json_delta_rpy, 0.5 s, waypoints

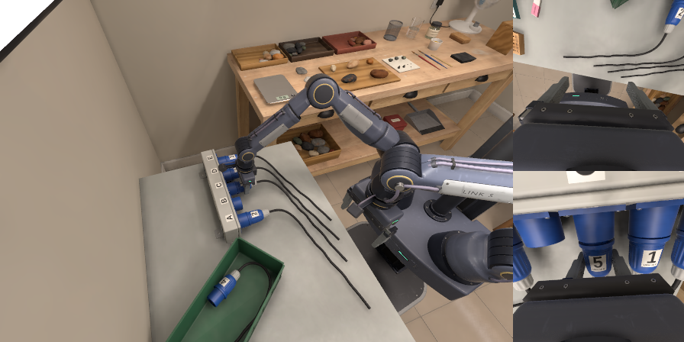R 519 -458 43, 3 0 -100, -12 -99 0, 47. L 375 -42 316, 0 0 -100, 0 -100 0, 110. Camera 765 100 906, -30 -55 -78, -89 45 2

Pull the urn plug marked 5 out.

{"right": {"position": {"x": -9.0, "y": -0.4, "z": 4.3}, "rotation": {"roll": 0.3, "pitch": 2.0, "yaw": -0.2}, "grip": 0.29}, "left": {"position": {"x": 0.4, "y": -0.3, "z": -0.7}, "rotation": {"roll": 0.1, "pitch": 0.1, "yaw": 0.0}}}
